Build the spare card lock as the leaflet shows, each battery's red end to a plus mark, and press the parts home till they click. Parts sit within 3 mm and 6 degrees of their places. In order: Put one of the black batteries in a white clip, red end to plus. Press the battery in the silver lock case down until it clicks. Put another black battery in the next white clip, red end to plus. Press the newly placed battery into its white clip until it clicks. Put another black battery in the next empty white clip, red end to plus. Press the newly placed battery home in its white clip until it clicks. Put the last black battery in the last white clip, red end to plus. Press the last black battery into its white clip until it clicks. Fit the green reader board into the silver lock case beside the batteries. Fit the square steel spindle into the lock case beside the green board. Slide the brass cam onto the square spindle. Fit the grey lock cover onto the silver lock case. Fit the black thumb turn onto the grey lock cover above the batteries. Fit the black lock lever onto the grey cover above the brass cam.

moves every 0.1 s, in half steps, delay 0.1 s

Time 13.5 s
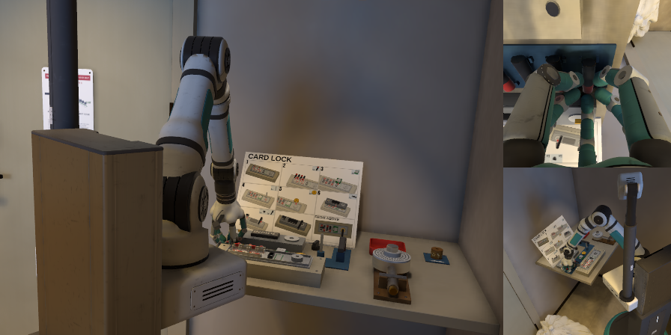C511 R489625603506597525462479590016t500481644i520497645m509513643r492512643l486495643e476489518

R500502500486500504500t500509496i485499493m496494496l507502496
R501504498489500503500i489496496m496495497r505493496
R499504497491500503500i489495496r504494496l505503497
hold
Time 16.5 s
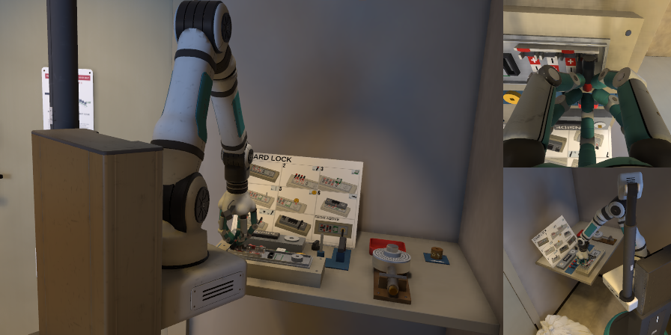C511 R497611569503599515459487590015t500482644i518497644m509512643r493511643l486495643e477474493

Rt500494501i505495501m506507502r494508502l491497503
Rt500490502i509494502m508510503r491511503l487496503
Rr492510502
Rr495506502
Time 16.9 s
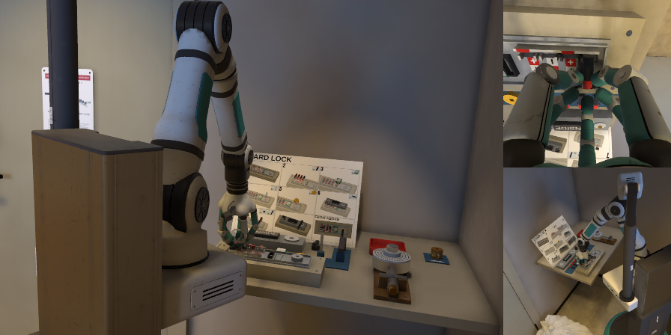C511 R497612569503599515459487590028t500477646i522493645m513518645r488517645l479493645e477474493

Rr498503501l497499501
hold
R501496496m500501500
R501488496
R503480497
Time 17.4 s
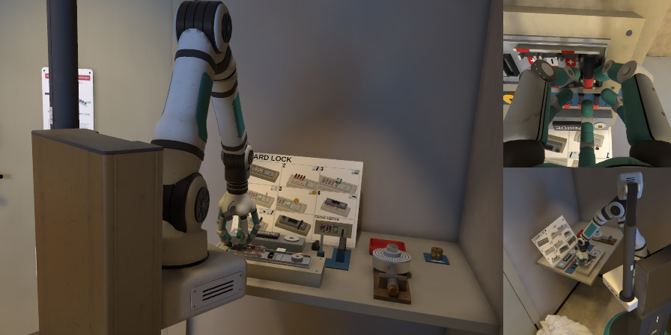C511 R497611569503599515459487590040t500472647i527491646m517522646r483523647l473491647e477474493

R513482500499498497500
R520488503496496494500
R518494504
R508498501
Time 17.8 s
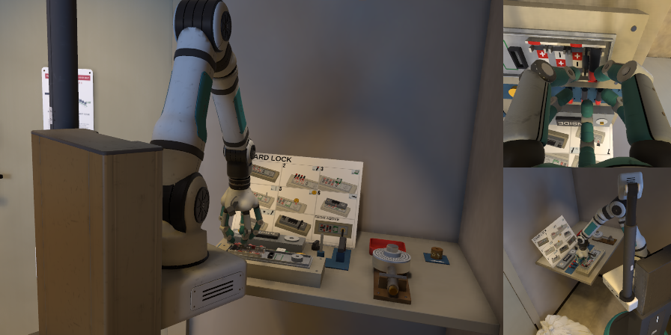C511 R499608570505599514457489590040t500472647i527491646m516523646r483523647l473491647e477474492

hold
hold
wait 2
R501506496
R501516496
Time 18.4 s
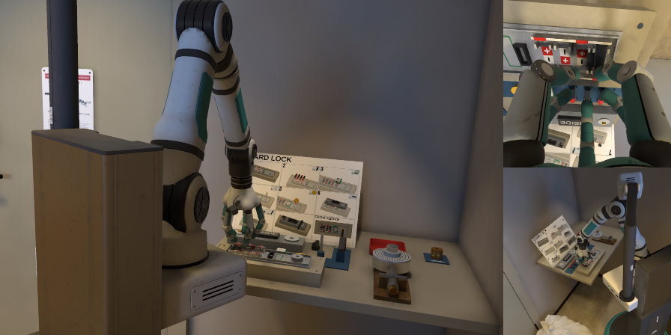C511 R500608570505599513457490590040t500472647i527491646m516523646r483523647l473491647e477474492

R499518496
R499516496
R501516498
R502516501501500498500i503499503
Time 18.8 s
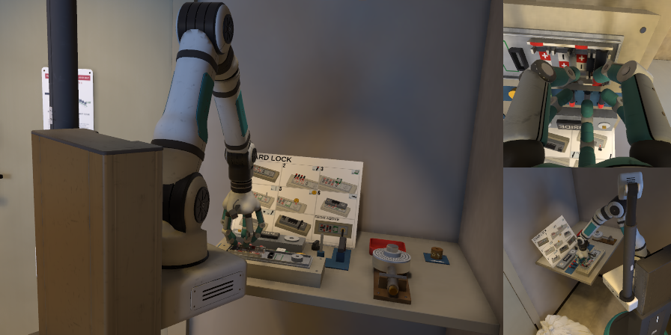C511 R500611569505599513457490590040t500472647i525492644m516523646r483523647l473491647e478475494

R504514501
Ri506498505
Ri507498506
Ri508497507
Ri509497507
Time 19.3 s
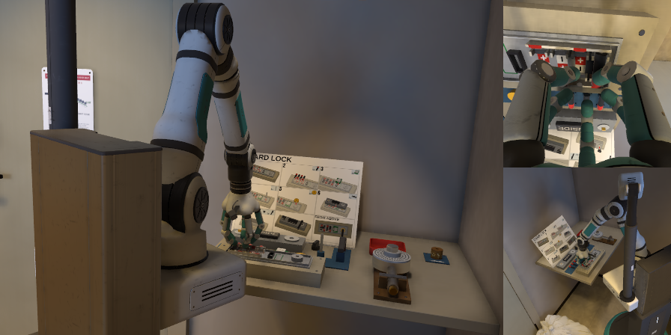C511 R500612569505599513457491590040t500472647i523493643m516523646r483523647l473491647e478475495

R504504501i510496507
R504494501i511495507
R504486499i512496506
R501478496i511496505
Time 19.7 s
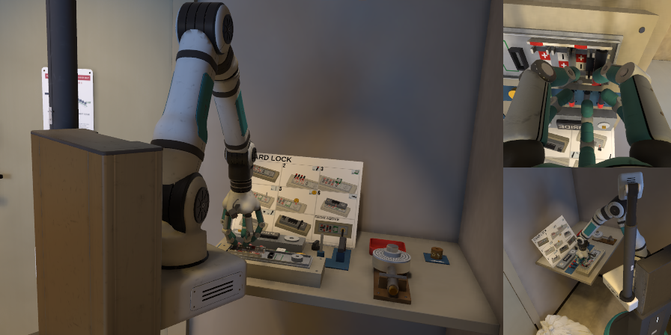C511 R500610570505599513457491590040t500472647i525492646m516523646r483523647l473491647e478475494

R499466496
R499460497i497501498
R501472498i493502496
Ri493503496
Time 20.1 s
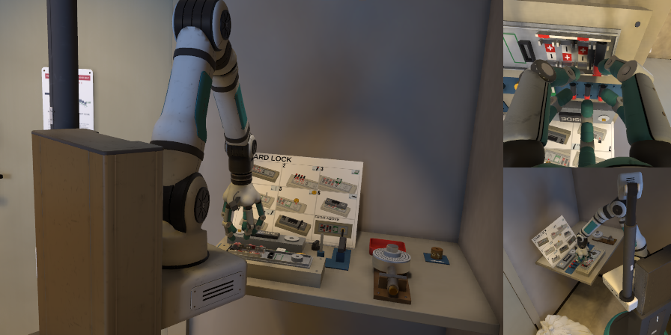C511 R500604570506599513457490590040t500472647i534489651m516523646r483523647l473491647e476473489

hold
R501498498i498501499
hold
hold
R499498510504500499500
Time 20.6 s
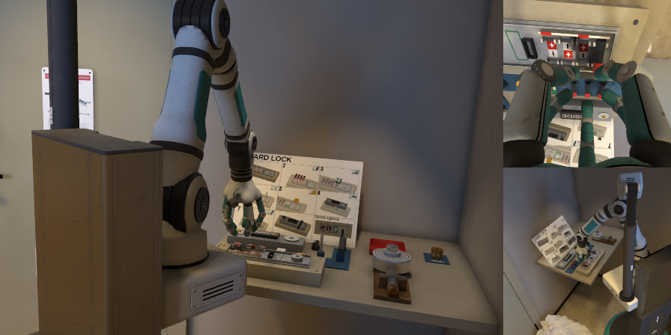C511 R500603570506599513457491590040t500472647i527491647m516523646r483523647l473491647e476473489

R495500528511502499500
R492510554518504497500
R490522575524504498500
R488546587528504497500
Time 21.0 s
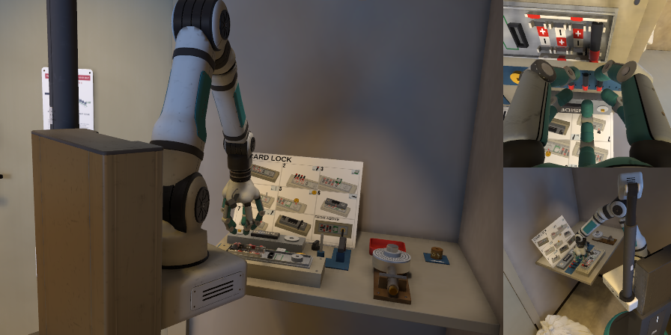C511 R500604577507598520458484589040t500472647i527491647m516523646r483523647l473491647e476474492

R489564583528506497500
R492558563523504499500
R494538538516502501500
R497516516
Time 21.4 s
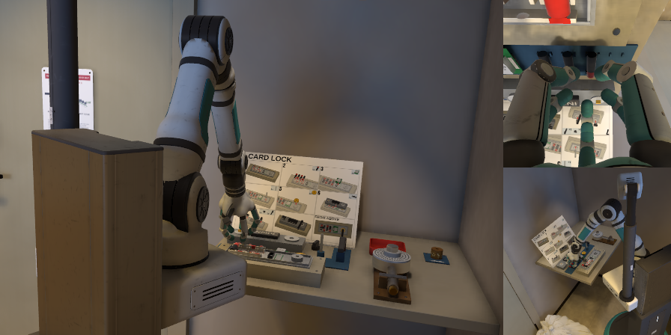C511 R497615595510592537461469587040t500472647i527491647m516523646r483523647l473491647e478480506

hold
R501498498
hold
R501500498
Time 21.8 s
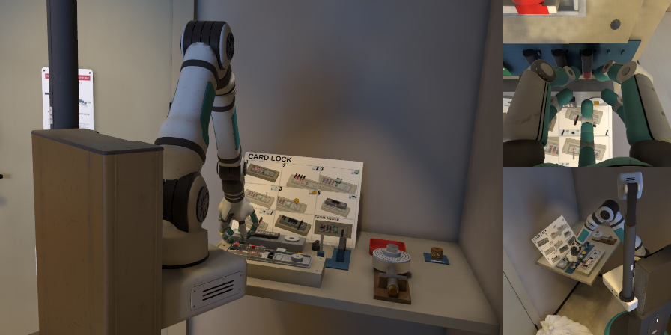C511 R497618597510591541461466586040t500472647i527491647m516523646r483523647l473491647e478482508

R501510503501500498500
R502520507
R504524508
R504520508
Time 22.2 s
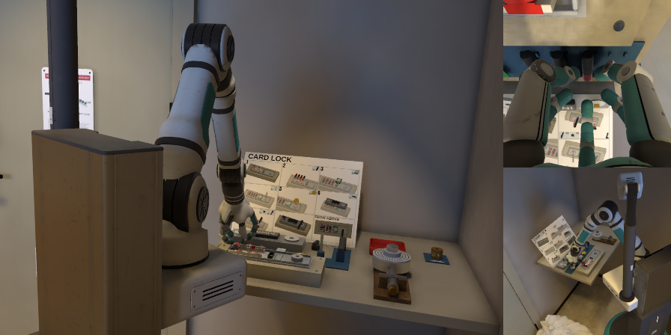C511 R497620598510591541461466586040t500472647i527491647m516523646r483523647l473491647e478483510

R503514505
R501510503t500502500i498501500m500499500r501498500l502501500
R500506500t500504500i495501500m498496500r503496500l505502500
R500506500497500501500
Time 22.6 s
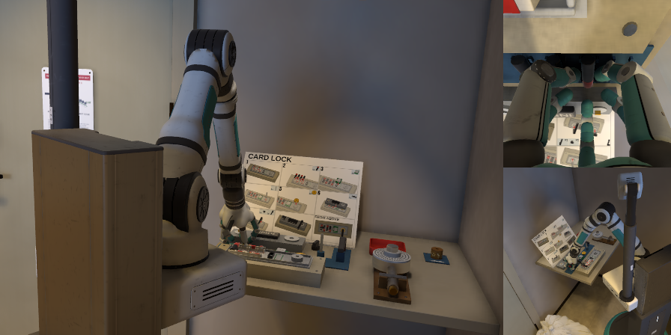C511 R498624600510591541461466586039t500474646i526492646m516523646r483523647l473491647e479486513

R502506501491500501500t500503501i496501500m497496500r503496500l505502500
R502506501486500504500t500497501i501499500m497496500r503496500l504501500
R502506501484500505500t500499500i496500499m498497499r503497498l504501498
R500506500484500505500t500504497i490501495m494493495r506492494l510503494
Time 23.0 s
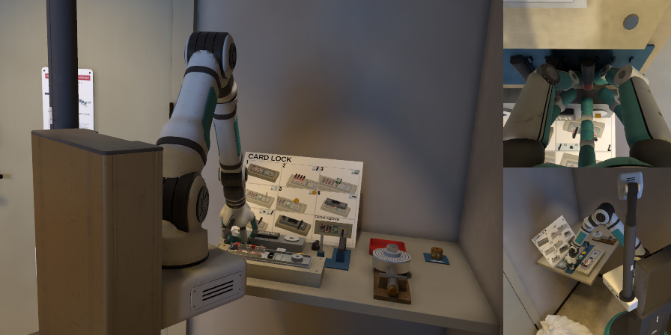C511 R498624600509593535461471587028t500479646i522494646m514518647r487518647l478493647e479487515

R500506500484500503500t500509496i483503492m491488492r508489492l515505491
R501506498484500503500t500509496i484502492m492489492r508489492l513504492
R501502498484500505500m495493495r505493495
R500502500486500504500t500507497i486497494m496496497r504494497l505502497
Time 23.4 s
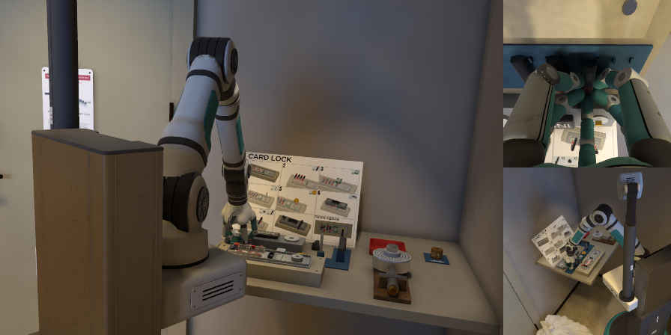C511 R498625601507597523462481590012t500482644i518499644m507510641r493510641l490496640e480490518

R501504498489500503500i487496495
R501504498491500503500i488495496r503495498l505503498
hold
Rt500508496i487494494l505504497
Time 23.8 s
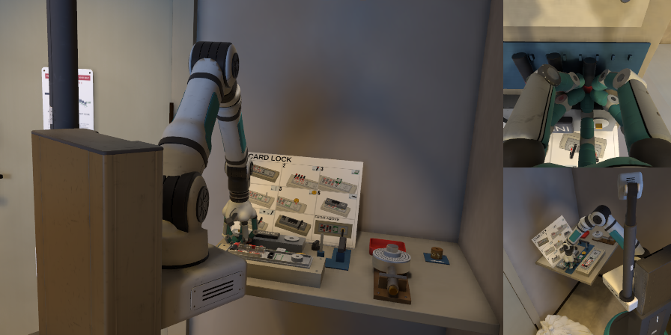C511 R498625601504599515462488592011t500482644i517499644m507509641r494509641l490496640e481492520

hold
hold
R500490494497502501500i487493494l506505496
R501472492497508501500
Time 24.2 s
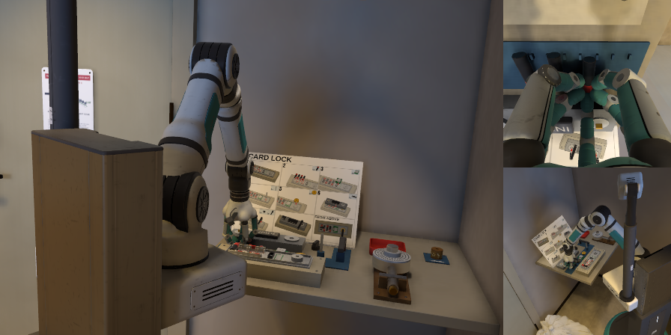C511 R498625601504599514462488592011t500482644i517498644m507509641r494509641l490496641e481492520

R501440484499528504500t500509496i486493494m496495497r504495496
R501420473497552508500i485492494l507506495
R503430461494576511500
R503454453494596513500
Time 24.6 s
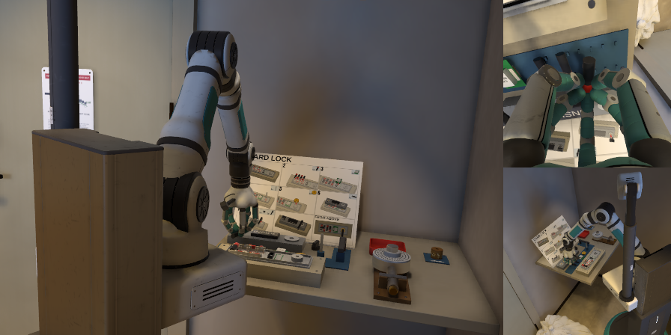C511 R498613597503599512490489599010t500482645i518497644m508509641r494509641l491496641e480486514

R502478450492604510500t500510495m495496497l506503497
R502492450492606510500
R502498450493606508500
R504498451492606506500t500508496l506505496
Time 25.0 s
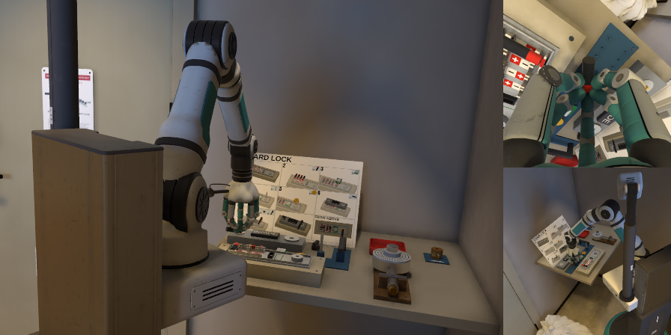C511 R499609586501600505563496578010t500482645i517497645m507508642r494509641l491496641e479482507

R504498451491606503500t500507496i487493494m497497497r502496497l505504496
R503498448491606503500t500506497i488493496m497498498r502497499l504504497
R503498448491606501500i489493496m498499498r501498499l503504497
R502498450490606499500i489494496m498499499l502501499
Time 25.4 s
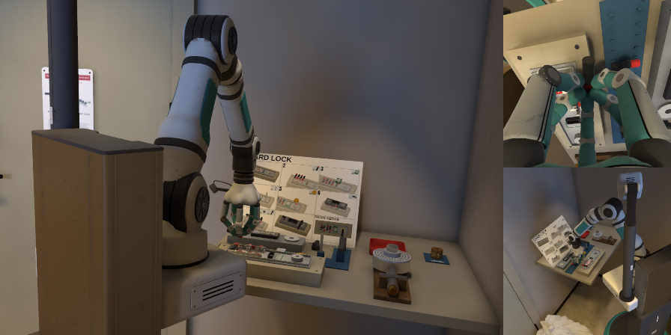C511 R499609576499600497600501509010t500482645i518497645m507508641r494509641l491496641e480479503

R502498450489606496500t500505497l501501499
R504498451489606494500i490494496m499500500r500499499l500501500
R504498451488602492500t500505498i491494496m499501500r500499500
R503498454488596492500t500507496i490494496m499500499r501499499
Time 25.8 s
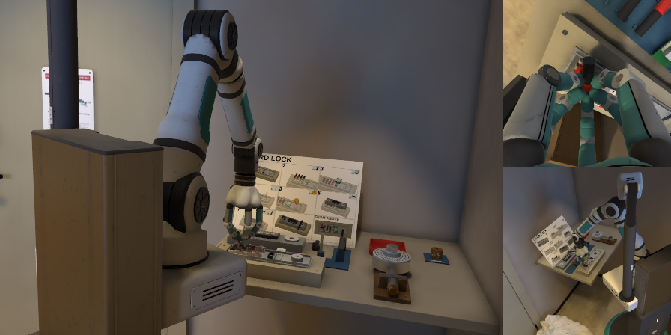C511 R500609565498600491577496436011t500481645i518497645m508508641r494509641l491496641e480477499

R501498465492572493500i489500494m498499498r502497498l502502498
R502498475495546496500t500506497i490500495m498499499
R500498487497522497500t500506497i489500494m497498499
Rt500508496i486499493m496496497r503495496l505503497
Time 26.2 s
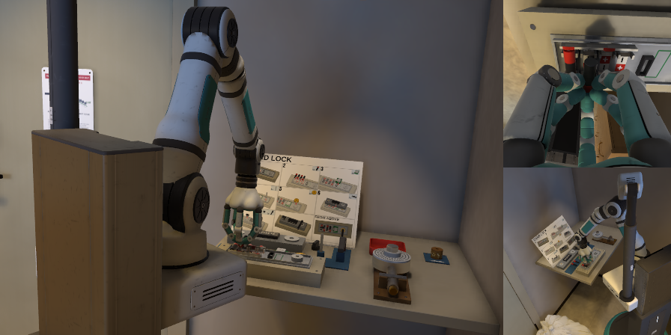C511 R500609559496599486539489408010t500482644i517499644m507509641r494509641l491496641e480476497

R499500497500500500500r504494496
R501498498t500508496i486498493m496495497l506503497
R501500498502498501500t500507497i486497494m497496498r504495497l504503498
R504506495511488510500i487497494m497497498l503503498
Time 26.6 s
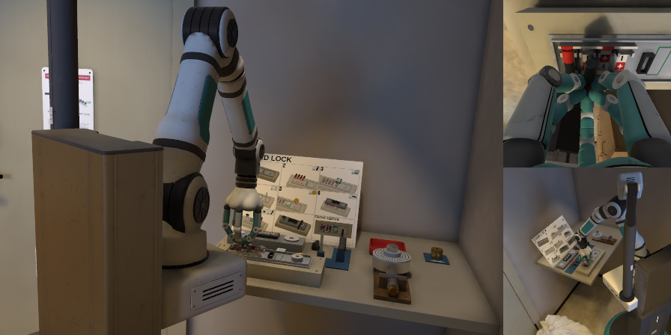C511 R500609559496599486538488408008t500484644i517500644m506508641r494508641l493496641e480476497

R506512494518480521500t500505498i489498495m498499499r502497499l501502499
R506514494515484518500t500501500i494496498m501503502r499501501l497501502
R501514496508492507500t500498501i499495500m504506504r497504503l493499504
R499510496
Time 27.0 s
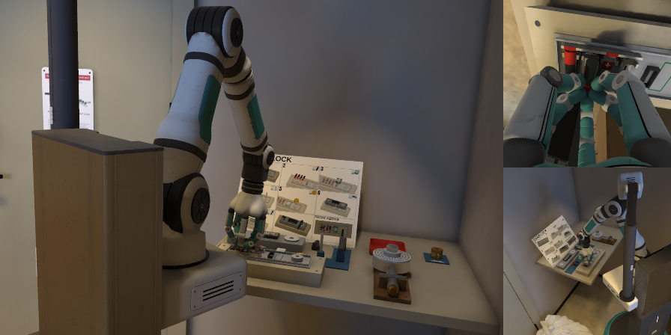C511 R501612558487599495548502412010t500483645i517500644m507509642r493509642l491496642e482476496

R499506497i499497500m502502501l497500501
Ri499501500m499498499r501499500l502500499
Ri499502500m498498499r501498499l504500498
Ri500502499m499499499r501499498l503500498
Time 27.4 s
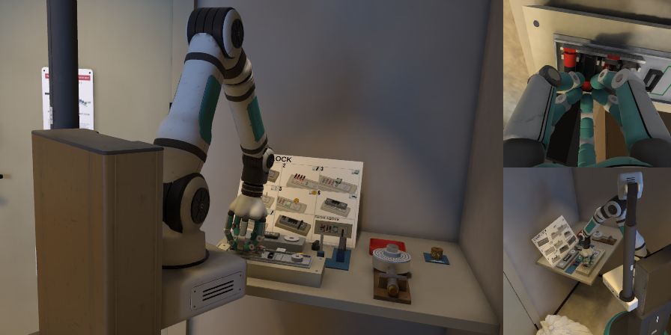C511 R501613558487599495548502413015t500481646i517498645m508511643r492511644l488495644e483476497

Rt500499500i501501500r500500499l501500499
Ri502500500m501501500l499500500
Rt500496500i504499500m502503500r498503500l497499500
Rt500492501i507496501m506507502r495508502l490497502
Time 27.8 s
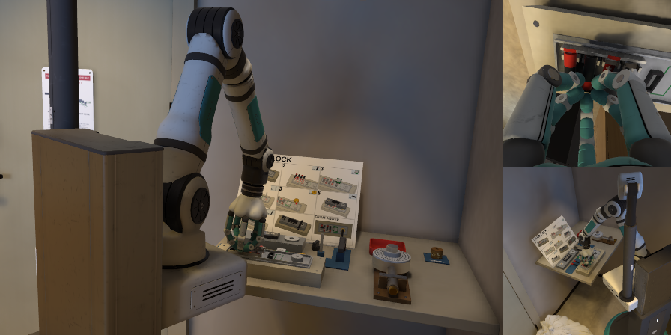C511 R501613558487599495548502413014t500481645i518499645m508511642r492511643l489495642e483476497

Rt500490501i508495501m507509503r493510503l487497503
Rt500489502i506494502m507510504r494509503l488497504
Rt500489502m508511504r496506502l492498502
Rt500489503m508511504l495499501
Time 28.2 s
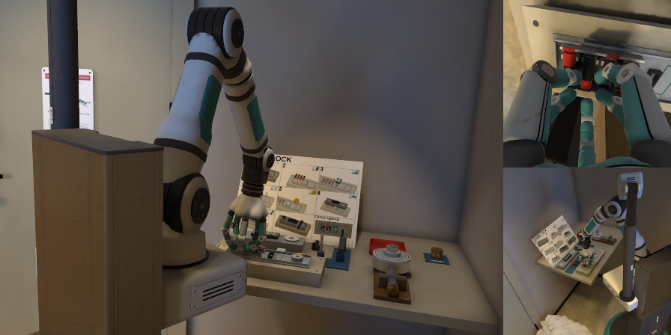C511 R501613558487599495548502412030t500476644i526493646m512516643r485520646l477492646e483476496

R499500497t500489503m508511504
R499488497498498499500t500488504i501499500m508511505r499501501
R503476497497498497500m508510505
R514476496490496486500m503504502r499501500
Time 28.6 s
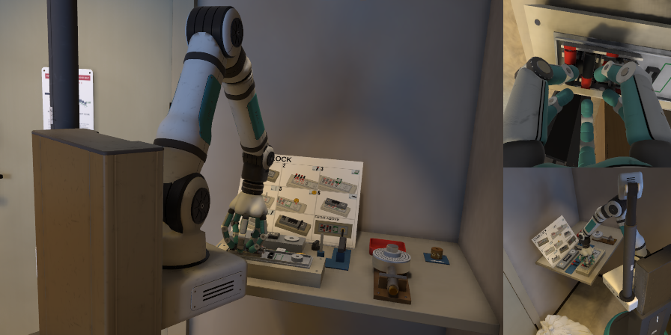C511 R501611558488599494549501413047t500466647i527492647m519527647r484522647l474491646e482476496

R523482493485494476500t500505500m497497499
R519492494488494479500t500508499m496494498
R510498495493496489500m496495498
hold
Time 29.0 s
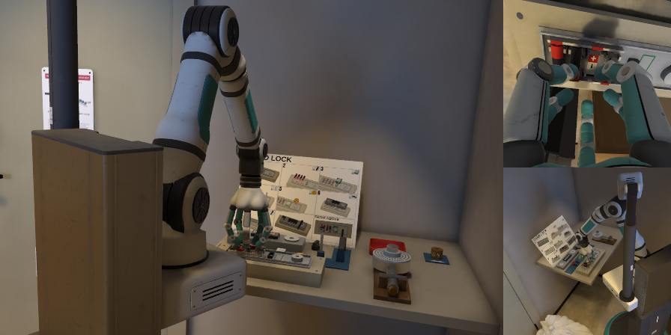C511 R505608557501599486551487415044t500469647i527491647m518525647r483523646l473491646e480476496

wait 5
R499498497
hold
hold
hold
R501506498
R501514498
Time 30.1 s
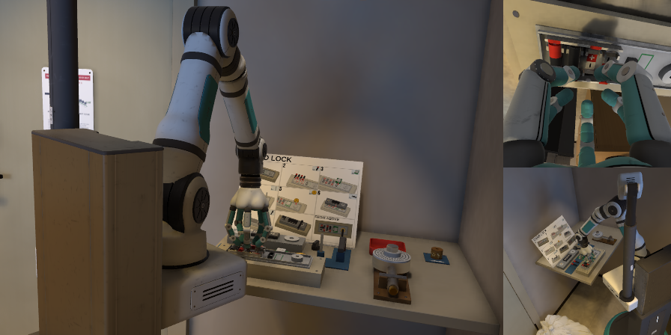C511 R505608557502599485552486415041t500471647i527491647m517524646r483523646l473491646e480476497

R501516498
R501514498
R499516496
R500518494
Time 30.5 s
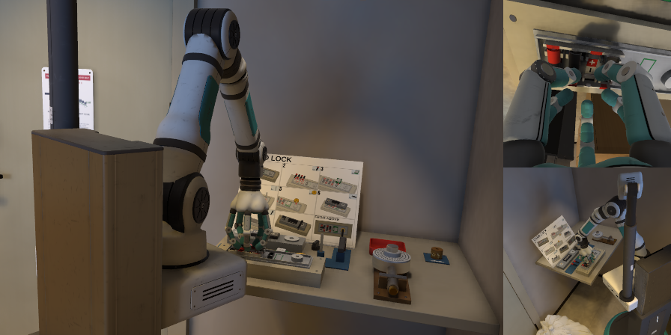C511 R505611558502599485552487415039t500474645i527491647m517524646r483523646l473491646e481477498

Rt500495503
Rt500493504
Rt500492505
Rt500491505
R503512491t500490505
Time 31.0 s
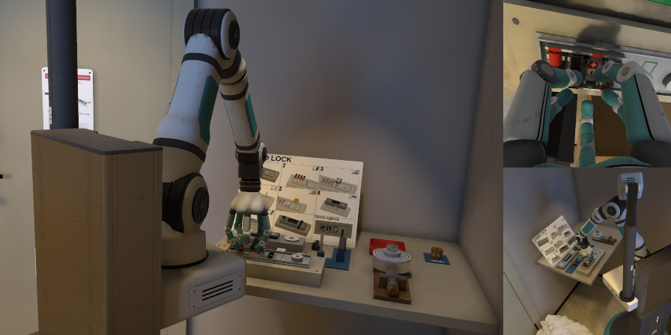C511 R505611558501599487552488415038t500476644i527491647m517524646r483523646l473491646e481477498

R503504491t500489505
R501496492t500488505
R500486494
R499478497498498499500t500490504
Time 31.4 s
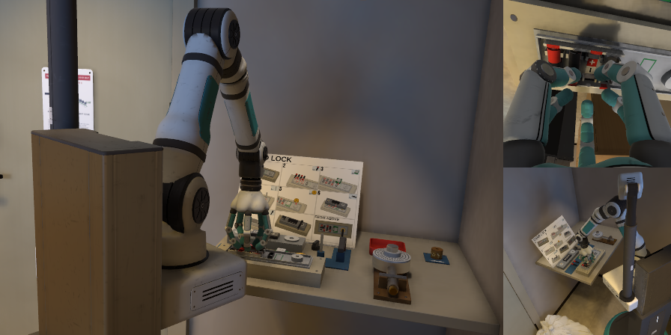C511 R505610558501599486552487415040t500473646i527491647m517524646r483523646l473491646e481477498

R499474502500488500500t500497501
R499474508504472501500t500505498
R501482522509444505500t500507497
R502492532513420506500t500506498
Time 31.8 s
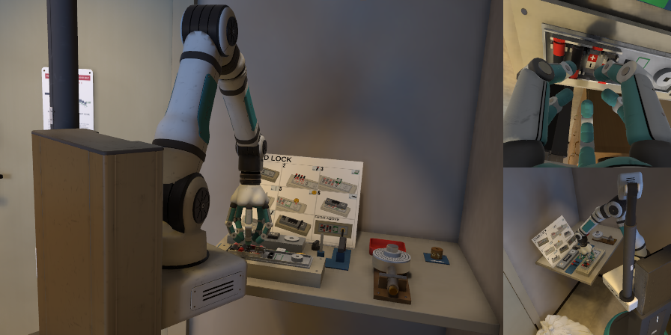C511 R505606559502599487560488421045t500465649i527491647m517524646r483523646l473491646e480475495

R501500536513408504500t500503499
R500500538515404501500
R500498538513402498500
R501498536514402496500
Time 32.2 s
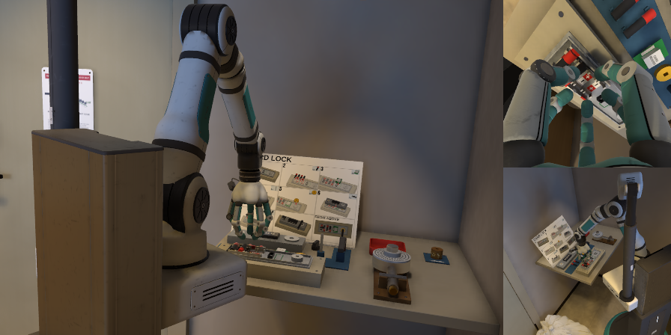C511 R505605567504600498596495473041t500471647i527491647m517524646r483523646l473491646e479475495

R501498536513402492500
R501498536513404487500
R500498538513404485500
R500498538512404483500
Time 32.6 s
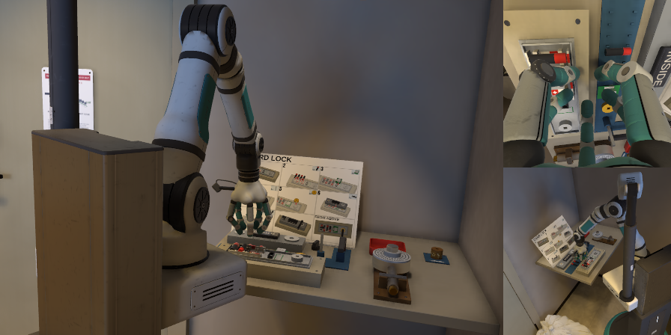C511 R506605576507599512589489544041t500471647i527491647m517524646r483523646l473491646e479475496

R501500536511404480500
R499504535510406476500
R501510536511410474500
R499530535510414472500
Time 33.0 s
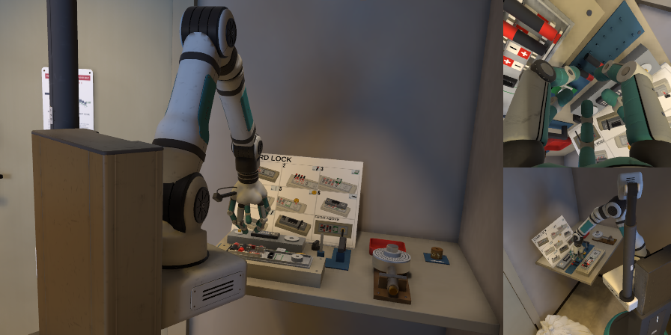C511 R506605585508597525536474589041t500471647i527491647m517524646r483523646l473491646e479476497

R501548534510416472500
R499552527506430475500
R501544517505452479500
R499526508504472487500
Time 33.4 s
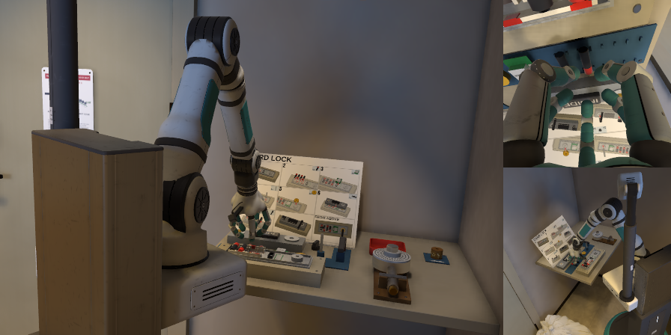C511 R506614593509593535474468591041t500471647i527491647m517524646r483523646l473491646e481481505

hold
hold
R501498496
hold
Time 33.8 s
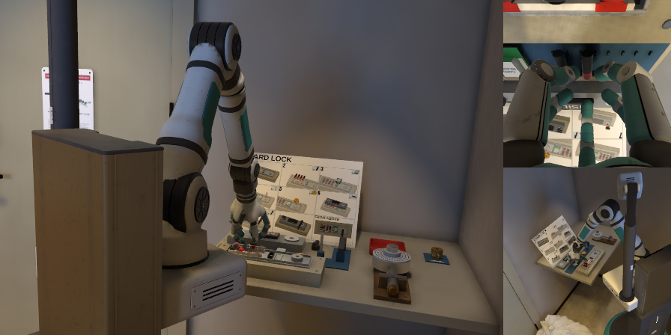C511 R506618595510592538461468586041t500471647i527491647m517524646r483523646l473491646e482482508

R501502498
R501510504
R501518509
R503522509
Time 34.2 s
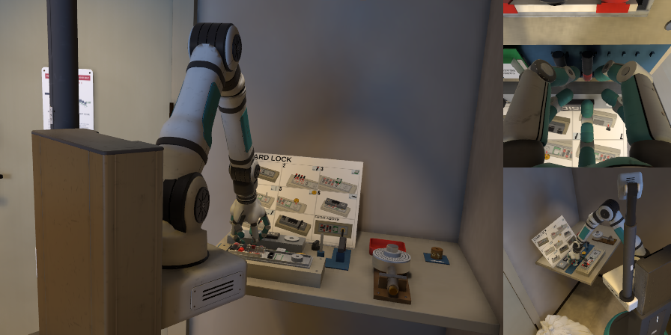C511 R506619595510592538461468587041t500471647i527491647m517524646r483523646l473491646e482483509

R504520506
R503516503
R501508503t500503500i498501500m499498500r501499500l501501501
R500506500t500504500i495501500m497496500r503496500l504501500
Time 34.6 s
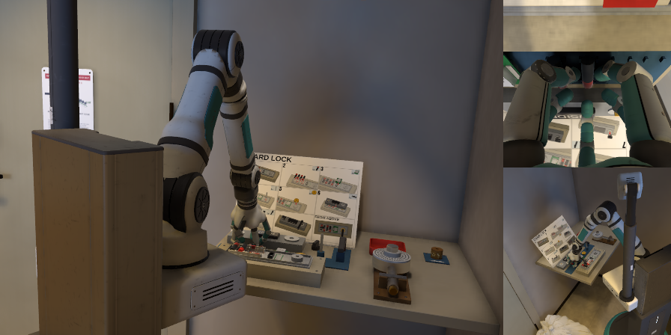C511 R507624597510592538462468587040t500473646i527491647m517524646r483523646l473491646e483486513

R500508500497500501500
R499508502491500503500t500503501i496501500m497496500r503496500l505502500
R500506500486500504500t500497501i502499500m497496500r503496500l504502500
R500506500486500504500t500498501i499499500m499499500r501499500l501501500
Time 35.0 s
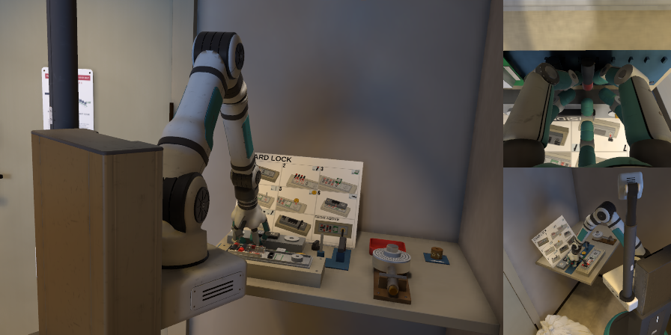C511 R507624598509593535462471588030t500479645i522494646m514520647r486519646l477492646e484487514

R500508500484500505500t500503498i492500496m496494496r504495496l506502496
R500508500484500505500t500508496i485503493m492489492r506492494l512504492
R500508500484500505500t500510495i482503491m491487491r507491494l514504491
R500504500484500503500t500507497i485500493m494491494r506492495l510503495
